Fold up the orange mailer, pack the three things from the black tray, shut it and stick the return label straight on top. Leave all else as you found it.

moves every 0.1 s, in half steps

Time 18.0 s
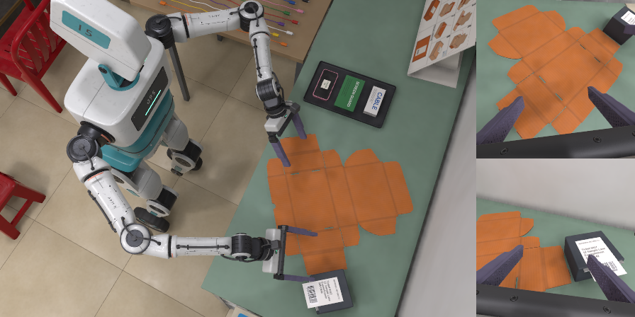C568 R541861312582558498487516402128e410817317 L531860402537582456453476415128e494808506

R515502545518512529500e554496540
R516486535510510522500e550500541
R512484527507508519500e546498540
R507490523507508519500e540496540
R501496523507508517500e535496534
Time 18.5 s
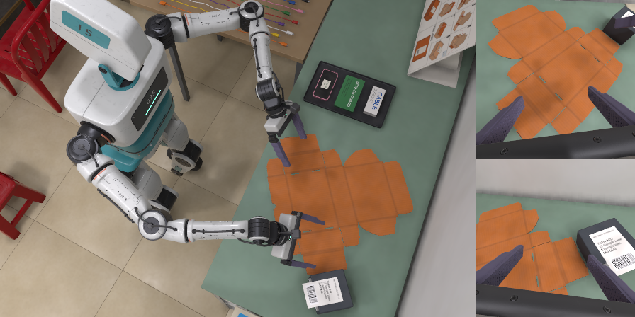C568 R544859321568573498474522406128e423817328 L531860402537582456453476415128e494808506

R497500524508506515500e528500530
R495502522507506513500e523502526
R493506521507506513500e520498523
R492506518505504512500e516502522
R494504513503502509500
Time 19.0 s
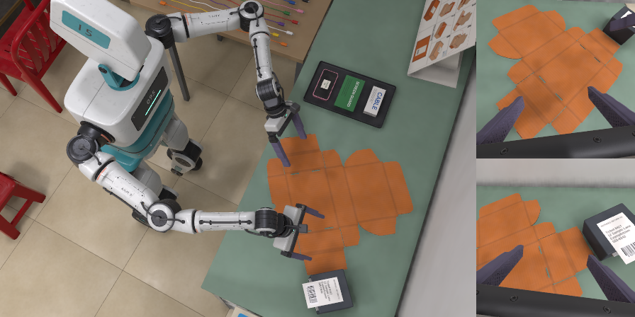C568 R543860327559581500467524409128e429817335 L531860402537582456453476415128e494808506

R495504509503502505500
R498500506501502503500
hold
hold
hold
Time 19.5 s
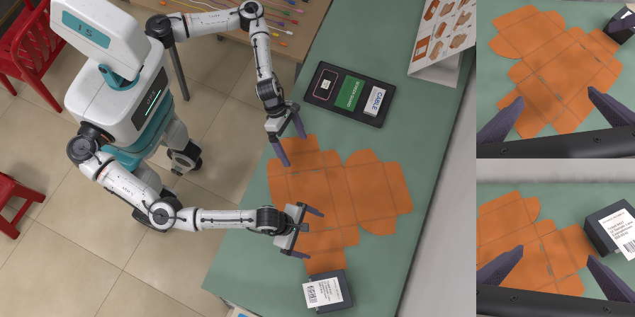C568 R542860328557582500466524409128e430816336 L531860402537582456453476415128e494808506

R500518500500500500460 L500518500500500500460
R502538501500500500460 L502538501500500500460
R502548501502498501460 L502546501500500500460
R502544501501498498460 L502544501
R500542500501500498460 L500544500500500500460
